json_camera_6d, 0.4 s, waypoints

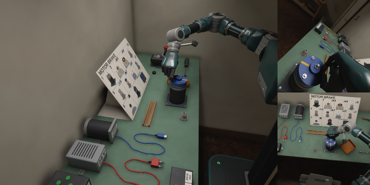R 172 -70 995, 2 84 54, -33 51 -79, 0, tips 14 35 106, 19 56 109, 6 45 63, -10 43 56, -22 41 51. Base. Camera 682, -4 -80 -59
{"arm": {"position": [0.172, -0.070, 0.995], "rotation": [0.945, 0.157, -0.288, -0.327, 0.512, -0.794], "gripper": 0.000, "thumb": [0.014, 0.035, 0.106], "index": [0.019, 0.056, 0.109], "middle": [0.006, 0.045, 0.063], "ring": [-0.010, 0.043, 0.056], "little": [-0.022, 0.041, 0.051]}, "base": [0.000, 0.000, 0.000]}

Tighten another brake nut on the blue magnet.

{"arm": {"position": [0.173, -0.068, 0.998], "rotation": [0.839, 0.289, -0.462, -0.545, 0.455, -0.704], "gripper": 0.000, "thumb": [0.021, 0.052, 0.097], "index": [0.022, 0.040, 0.099], "middle": [0.006, 0.045, 0.063], "ring": [-0.010, 0.043, 0.056], "little": [-0.022, 0.041, 0.051]}, "base": [0.000, 0.000, 0.000]}
